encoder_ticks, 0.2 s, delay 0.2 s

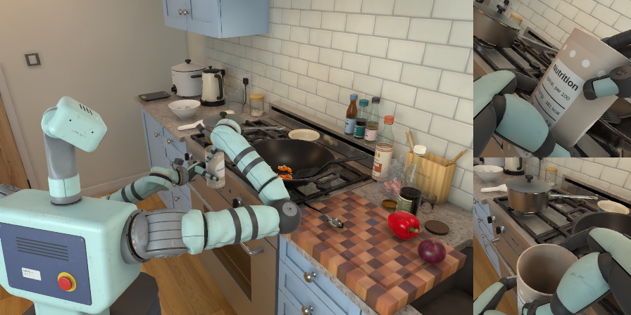R joints 59 69 -15 120 98 -96 112, 526 -201 194, 16 58 -80, 96 -26 0, 56, tips 12 5 104, 17 73 106, 3 74 105. L joints 63 5 -44 97 17 -63 140, 528 -209 130, 20 -96 -21, -98 -20 1, 81, tips 13 10 103, 18 -89 104, 3 -89 105. Torso joints 204. Camera -519 -593 721, 86 26 -44, 27 -96 -3
2723,2829,1881,3412,3168,955,3321,56,12,5,104,17,73,106,3,74,105,2763,2103,1544,3152,2246,1330,3645,81,13,10,103,18,-89,104,3,-89,105,204

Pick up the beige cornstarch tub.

2723,2829,1882,3412,3169,955,3321,41,14,23,103,17,62,105,3,67,104,2763,2102,1545,3155,2247,1327,3645,66,13,-1,104,18,-77,105,3,-78,105,204
